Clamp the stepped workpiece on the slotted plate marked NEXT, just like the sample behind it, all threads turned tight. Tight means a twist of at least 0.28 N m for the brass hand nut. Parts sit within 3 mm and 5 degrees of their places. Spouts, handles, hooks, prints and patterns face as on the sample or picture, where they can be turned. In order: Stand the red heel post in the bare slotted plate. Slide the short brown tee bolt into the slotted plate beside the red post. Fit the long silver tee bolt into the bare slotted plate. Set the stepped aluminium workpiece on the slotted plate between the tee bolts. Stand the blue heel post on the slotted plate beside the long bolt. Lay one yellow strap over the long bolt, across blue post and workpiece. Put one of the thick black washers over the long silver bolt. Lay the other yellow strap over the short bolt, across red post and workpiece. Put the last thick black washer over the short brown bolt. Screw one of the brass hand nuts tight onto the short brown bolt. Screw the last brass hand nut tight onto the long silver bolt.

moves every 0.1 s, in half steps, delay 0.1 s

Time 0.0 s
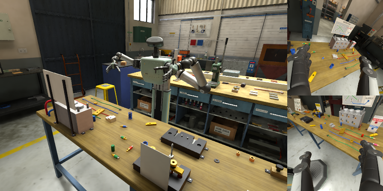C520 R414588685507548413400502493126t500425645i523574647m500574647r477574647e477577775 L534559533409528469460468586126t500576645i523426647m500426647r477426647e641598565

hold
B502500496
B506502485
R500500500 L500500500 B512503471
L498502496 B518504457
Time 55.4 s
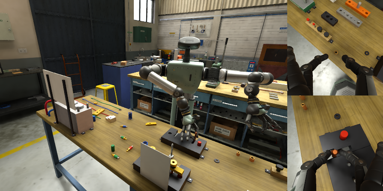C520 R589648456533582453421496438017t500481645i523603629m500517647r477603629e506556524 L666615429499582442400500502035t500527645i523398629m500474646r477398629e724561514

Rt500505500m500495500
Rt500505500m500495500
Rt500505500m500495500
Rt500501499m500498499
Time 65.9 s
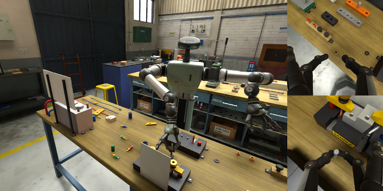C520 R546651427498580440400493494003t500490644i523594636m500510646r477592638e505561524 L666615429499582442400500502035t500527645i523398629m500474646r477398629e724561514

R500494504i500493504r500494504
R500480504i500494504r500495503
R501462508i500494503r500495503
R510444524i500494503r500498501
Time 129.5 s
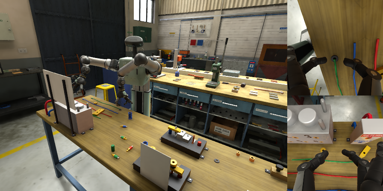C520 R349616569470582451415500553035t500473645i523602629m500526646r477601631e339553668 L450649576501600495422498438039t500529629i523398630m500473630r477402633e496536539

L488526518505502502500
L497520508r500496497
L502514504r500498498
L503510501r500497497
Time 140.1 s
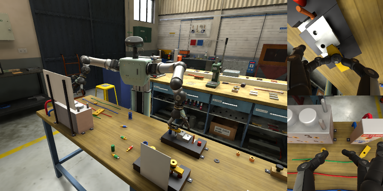C520 R350615568470582451415500553035t500473645i523602629m500526646r477601631e339554668 L558638465500600500403500474023t500524630i523418643m500483630r477418643e572548535

R468526522501520502500 Lt500501500i500501501m500499500
R458536530501528502500
R453542534501532502500 Lt500502500m500499500
R450544536501532502500 Lt500503500i500491495m500495500r500492495
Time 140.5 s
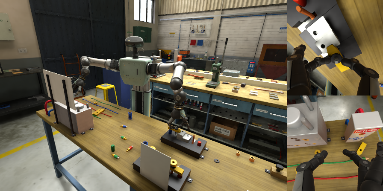C520 R343621573462582457424499565040t500470645i523602629m500528646r477601631e339556669 L558638465500600500403500474024t500524630i523418643m500482630r477418643e572548535

R447544535501534502500 Lt500506499i500487492m500491500r500487492
R447544535501534502500 Lt500506500i500487491m500491501r500487491
R447544535501534502500 Lt500503500i500489492r500489492
R447544535500534504500e498500484 Lt500501500i500491493m500497500r500492493
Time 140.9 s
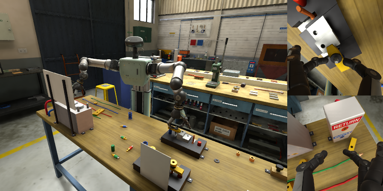C520 R331631580452582469443498582041t500470645i523602629m500528646r477601631e339559669 L558638465500600500403500474036t500529629i523407637m500475630r477407636e572548535

R447544535500534504500e497496477 Lr500494495
R451542533501532502500 Li500496497r500496497
R458538530501528502500
R466534522501524502500 L499496503
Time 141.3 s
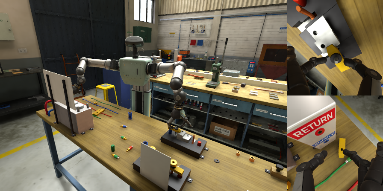C520 R319642588444581483466497594041t500470645i523602629m500528646r477601631e339559666 L558638465500600500403500474040t500530629i523398630m500472631r477398629e572548535

R478530515500516500500 L498484505498502501500
R489526509 L495472509494504500500
R498518505500502500500 L488468518487508499500i500499499
R502512504 L480466525478512498500
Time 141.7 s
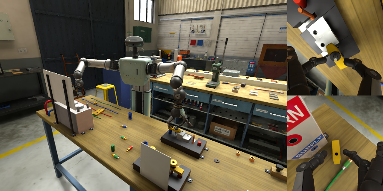C520 R314649591442581490478496597041t500470645i523602629m500528646r477601631e338560663 L558635465500600498403499475040t500530629i523398630m500472630r477397629e575546537

R501506502 L475466529473516498500
R501504502 L470466532471516497500
L470466532469516498500
L470466532471518499500
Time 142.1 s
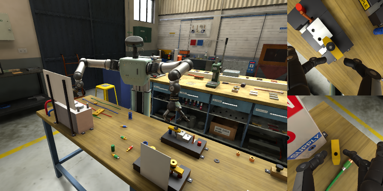C520 R314651591442581490478496598041t500470645i523602629m500528646r477601631e338561662 L552628471501598479401498486040t500530629i523399630m500472630r477397629e589545548

L470468532471518499500
L472468531471516499500i500498498
L473468530473516498500
L476470527475514497500
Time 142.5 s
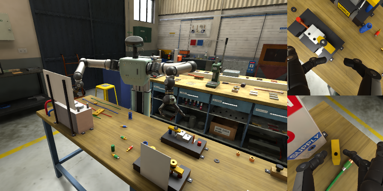C520 R314651591442581490478496598041t500470645i523602629m500528646r477601631e338561662 L546620477498590457400497500040t500530629i523399630m500472630r477397629e600550558

L482478520480510498500
L488486513487508499500
L494492507
hold
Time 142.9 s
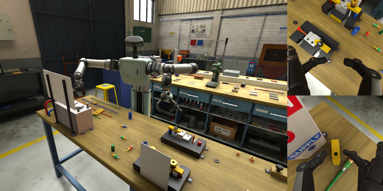C520 R314651591442581490478496598041t500470645i523602629m500528646r477601631e338561662 L541615481495582444400500509040t500530629i523399631m500472630r477397629e605554563

hold
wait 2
R499500503
R497500503 L502500504
hold
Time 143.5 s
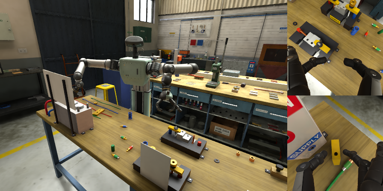C520 R313651591442581490478496598041t500470645i523602629m500528646r477601631e338561662 L541615481495582443400500509040t500530629i523399631m500472630r477397629e605554563

hold
hold
R499510503
R496524502
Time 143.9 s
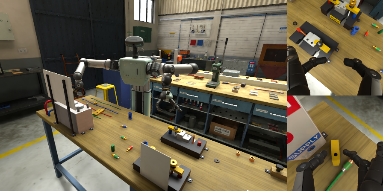C520 R313652591442581490478496598041t500470645i523602629m500528646r477601631e338561662 L541615481495582443400500509040t500530629i523399631m500472630r477397629e605554563

R494530500499500503500
R492532501e500518496
R494526502e500522500
R497518503e502514499 L501498502
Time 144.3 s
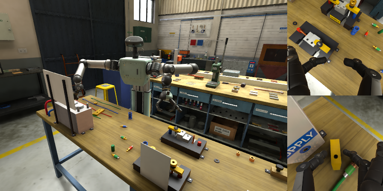C520 R311659591441580490478496598041t500470645i523602629m500528646r477601631e338563661 L541615481495582444400500509040t500530629i523399631m500472630r477397629e605555563

Re499506498
R501502502
hold
Rt500501500m500499500r500502498
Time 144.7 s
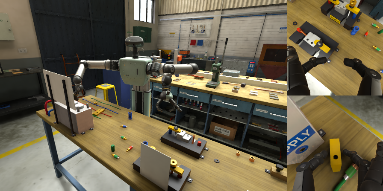C520 R311660591441580490478497598040t500471645i523602629m500528646r477601631e338565662 L541615481495582443400500509040t500530629i523399631m500472630r477397629e605555563

Rt500504500m500495500
Rt500508500m500492500
Rt500511500m500489500
Rt500502500m500497499
Rt500506498i500497503m500488496r500501499
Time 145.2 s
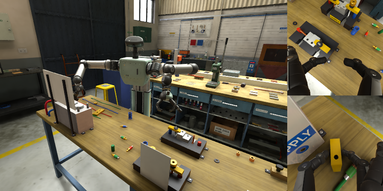C520 R311660591441580490478497598029t500476645i523602629m500522647r477600632e338565662 L541615481495582444400500509040t500530629i523399631m500472630r477397629e605555563

Rt500512495i500495504m500478491r500498502
Rt500519492i500494505m500472487r500495504
R501500502i500494505m500474488r500494505
Rt500520492i500494505m500473487r500494505
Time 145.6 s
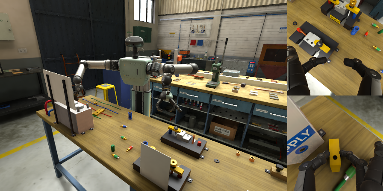C520 R311660591441580490478497598022t500478644i523598633m500518645r477597634e338565662 L541615481495582444400500509040t500530629i523399631m500472630r477397629e605555563

Ri500493505r500494504
Ri500493504 L501498502
Ri500493504
R501496502t500519493i500493504
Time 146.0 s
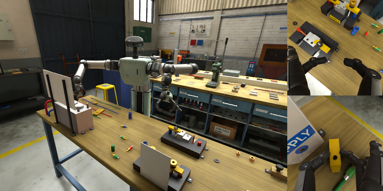C520 R311660591441580490478496598022t500479644i523590639m500518645r477590640e338565661 L541615481495582443400500509040t500530629i523399631m500472630r477397629e605555563

R501480502i500493504
R504458498500498500500i500493504
R517432493500494500500
R534414488498488501500i500496502r500503498
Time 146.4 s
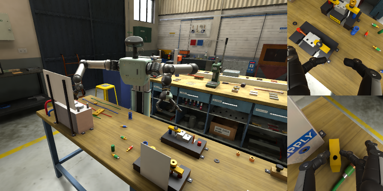C520 R311656591441580490478495597022t500479644i523582643m500518645r477585642e338564662 L541615481495582444400500509040t500530629i523399631m500472630r477397629e605555563

R554416480498482501500
R574428470500474500500
R584442462500470500500e500470474
R587450460500468500500e502460467
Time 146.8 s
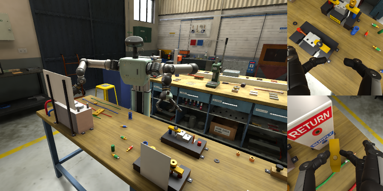C520 R323639586443580481464496593022t500479644i523579645m500518645r477585643e338561664 L541615481495582443400500509040t500530629i523399631m500472630r477397629e605555563

R589454459500466500500e505456459
R592454460500466500500e506458457
R592454460500466500500e510450455
R592456460500466500500e515440453
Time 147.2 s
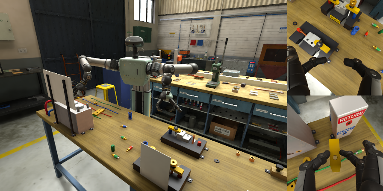C520 R340630578449580469444496583021t500479644i523578645m500518645r477585643e339552657 L541615481495582444400500509040t500530629i523399631m500472630r477397629e605554563

R590456457500466500500e521432450
R591456454500466500500e522438452
R589458453500466500500e522452454
R586458452499466498500e525462455
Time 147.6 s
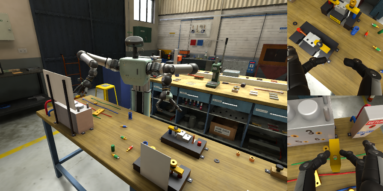C520 R362620567459580456423495563021t500479644i523578645m500518645r477585643e343538646 L541615481495582443400500509040t500530629i523399631m500472630r477397629e605554563

R585460450499466498500e525466455
R584462446499466498500e525472455
R584464442500466500500e526474453
R582466441500468500500e526478453
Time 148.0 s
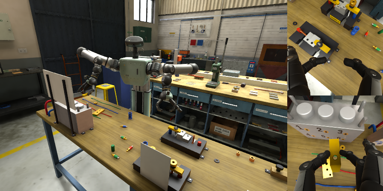C520 R382612555472580447409496541021t500479644i523578645m500518645r477585643e348530636 L541615481495582443400500509040t500530629i523399631m500472630r477397629e605555563

R578468438499468498500e525482455
R579468433499466498500e525486455
R576470432500466500500e528490452
R574472433500466500500e528496452
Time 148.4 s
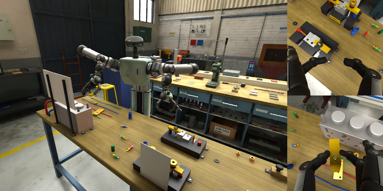C520 R400605540486580442402496517022t500479644i523578645m500518645r477585643e355525625 L541615481495582443400500509040t500530629i523399631m500472630r477397629e605554563

R573474429499468498500e530498451
R569476426497468499500e532498450
R569478425497468499500
R569476425499468498500
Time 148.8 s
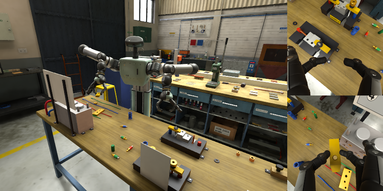C520 R416600523501580441400496492022t500479644i523578645m500518645r477585643e362524614 L542615481495582443400500509040t500530629i523399631m500472630r477397629e605555563

R566478423500468500500
R566478423498468501500
R568484423497470499500
R568490423499470498500
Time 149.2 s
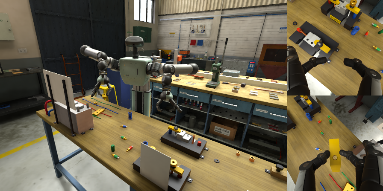C520 R432596505515581443405496468022t500479644i523578645m500518645r477585643e371525601 L542616481495582444400500509040t500530629i523399631m500472630r477397629e605554563

R565510426500470500500
R562530429498470501500
R550558443497476499500
R535580458499484498500
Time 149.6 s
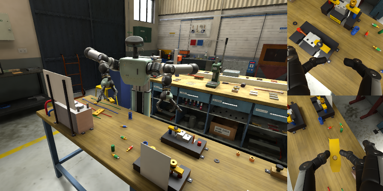C520 R447598488528581448415496447022t500479644i523578645m500518645r477585642e385529588 L542616481495582444400500509040t500530629i523399631m500472630r477397629e605554563

R516594476500490500500
R505592491
R501576502
R497550503497500499500
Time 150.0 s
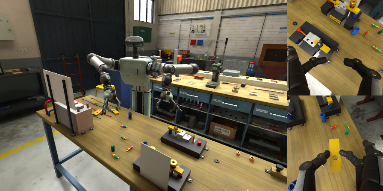C520 R453618481533581451421496439022t500479644i523578645m500518645r477585642e391541580 L541616481495582444400500509040t500530629i523399631m500472630r477397629e605554563

R498522505
hold
Rt500520492i500499500m500473488
hold
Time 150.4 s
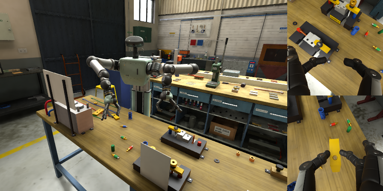C520 R453625481534580450421496439022t500479644i523578645m500518645r477585642e390546579 L541615481495582443400500509040t500530629i523399631m500472630r477397629e605554563

hold
hold
R497496503
R495496504
hold
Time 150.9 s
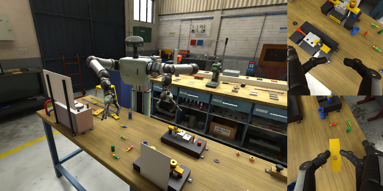C520 R453625481534580451421496439021t500479644i523577645m500519646r477585642e390546579 L542616481495582444400500509040t500530629i523399631m500472630r477397629e605554563

hold
R499496503
hold
B500502501
B501508503
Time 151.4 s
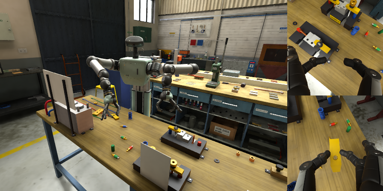C520 R453625481534580451421496439021t500479644i523577645m500519646r477585642e390546579 L542616481495582444400500509040t500530629i523399631m500472630r477397629e605554563

B501517506
B502526510
B503534514
B503541517
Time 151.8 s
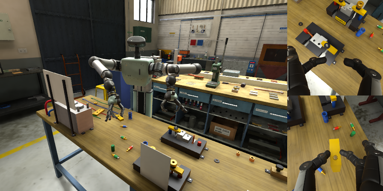C520 R464625477535580451422496437021t500479644i523577645m500519646r477586642e397546575 L553615479496582443400500507040t500530629i523399631m500472630r477397629e613555562

B503547519
B504552521
B504556522
B504559524
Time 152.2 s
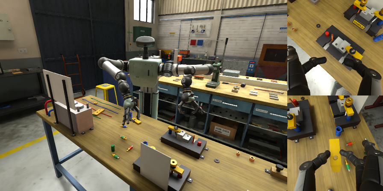C520 R495625466538580454426496433021t500479644i523577645m500519646r477586642e420546560 L583616473500582443400500500040t500530629i523399631m500472630r477397629e636555561

B504561525
B504561525
B504560524
B504558523
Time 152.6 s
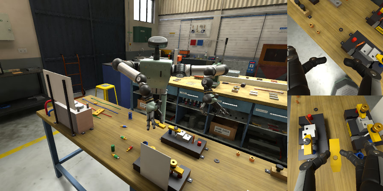C520 R534625455541580457431496427021t500479644i523577645m500519646r477586642e452546544 L621616469504582443400500493040t500530629i523399631m500472630r477397629e667555561

B503554522
B503549520
B503544518
B503537515
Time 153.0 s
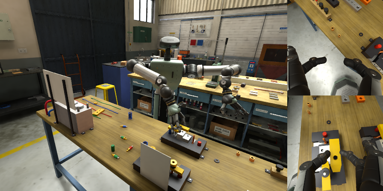C520 R564625449544580459436496423021t500479644i523577645m500519646r477586642e481545532 L650616469507582444401500487040t500530629i523399631m500472630r477397629e694554563

B502531513
B502522509
B501513505
hold
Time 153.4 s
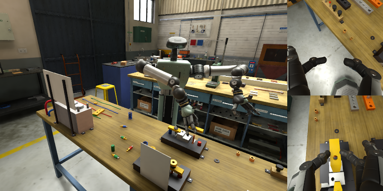C520 R585625446545580461439496421021t500479644i523577645m500519646r477586642e498545526 L671616469509582444401499483040t500530629i523399631m500472630r477397629e710554565

hold
hold
hold
hold
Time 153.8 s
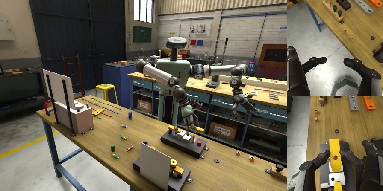C520 R584625446546580461439496421021t500479644i523577645m500519646r477586642e499545525 L670615469510582444401500483040t500530629i523399631m500472630r477397629e711554565

hold
hold
hold
R495498504 L497496503
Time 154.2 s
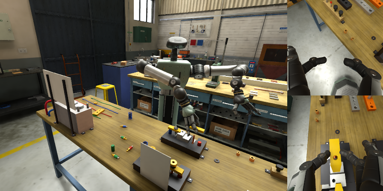C520 R586625446545580461439496421021t500479644i523577645m500519646r477586642e499546525 L672616469509582444401500483040t500530629i523399631m500472630r477397629e712555565

R497508503
R499518503499502498500e507508497 L499498503
R498520501e510502498
R496516502e510502498
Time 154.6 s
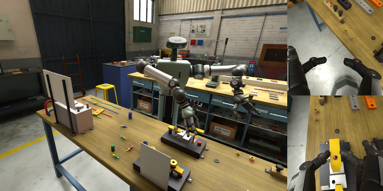C520 R585628446546580461438496421021t500479644i523577645m500519646r477586642e500546525 L671616469510582444401500483040t500530629i523399631m500472630r477397629e712555565

R497512503
R497508503
R497504503
R497502503
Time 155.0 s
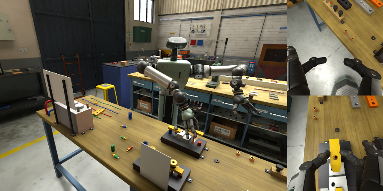C520 R585631446546580460438496421021t500479644i523577645m500519646r477586642e500547525 L671616469510582444401500483040t500530629i523399631m500472630r477397629e712555565

hold
hold
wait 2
R498508501498498501500
R497518499499498503500
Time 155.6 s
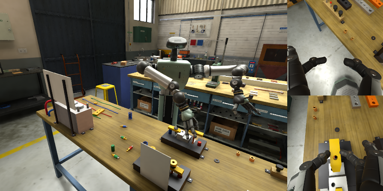C520 R585632446546580460438496421021t500479644i523577645m500519646r477586642e500547525 L671616469510582444401500483040t500530629i523399631m500472630r477397629e712555565

R497518499
R498512501
R499516503
R497520503
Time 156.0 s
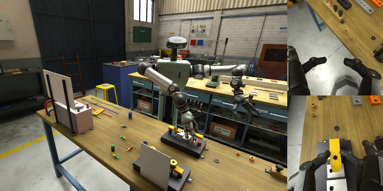C520 R585636445545580461439495421021t500479644i523577645m500519646r477586642e502550524 L671616469510582444401500483040t500530629i523399631m500472630r477397629e712555565

R497524503
R497524503
R499518503
R499512503
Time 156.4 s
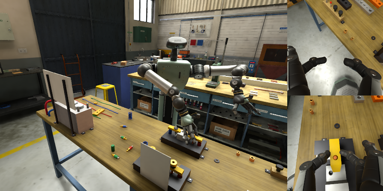C520 R585642446545580461439495421021t500479644i523577645m500519646r477586642e502553523 L671616469510582444401500483040t500530629i523399631m500472630r477397629e712555565

R499504503
hold
hold
hold
hold
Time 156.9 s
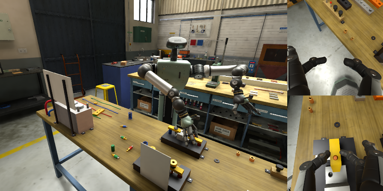C520 R585644446545580461439495421021t500479644i523577645m500519646r477586642e503554523 L671616469510582444401500483040t500530629i523399631m500472630r477397629e712555565

R499498503
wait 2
R499500503t500516493m500476490
Rt500507498m500489497r500501499
Rt500499500m500500501r500501500
Rm500501500
Rt500499500r500501499
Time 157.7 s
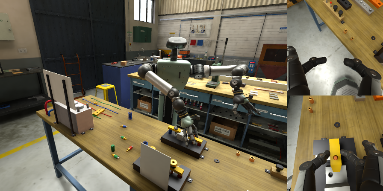C520 R585644446545580460439495421024t500478644i523577645m500521647r477585642e503555523 L671616469510582444401500483040t500530629i523399631m500472630r477397629e712555565

Rt500499500m500500499
Rt500498500i500502499m500502499
Rt500493500i500507497m500507499r500504498
Rt500492500i500514493m500507500r500511493
Rt500494501i500514492r500511492
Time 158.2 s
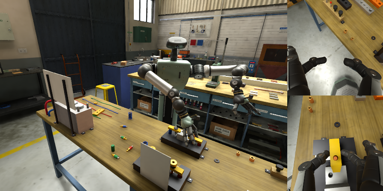C520 R585644445545580461439495421030t500475644i523580644m500523646r477587641e503555523 L671616469510582444401500483040t500530629i523399631m500472630r477397629e712555565

R499496503t500497501i500513491m500502501r500511491
R497482503i500511492
R493466505500502500500i500509493r500505496
R473450513500508500500i500506495r500503497
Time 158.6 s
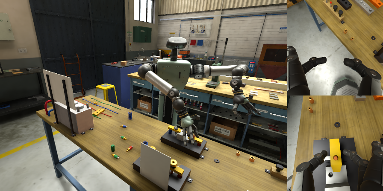C520 R585643446545580461439495421041t500470645i523596634m500528646r477599632e502554523 L671616469510582444401500483040t500530629i523399631m500472630r477397629e712555565

R448444521500514500500
R427446528502520499500i500503497
R412454534502524499500r500504497
R408458535502526499500r500504496
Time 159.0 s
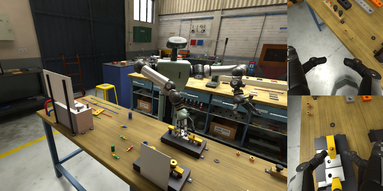C520 R575632449541580457431496427041t500470645i523600632m500528647r477599632e492545527 L671616469509582444401500483040t500530629i523399631m500472630r477397629e712555565

R408460535502526499500
R408464535502526499500r500501499
R407466536502526499500
R405470537502526499500
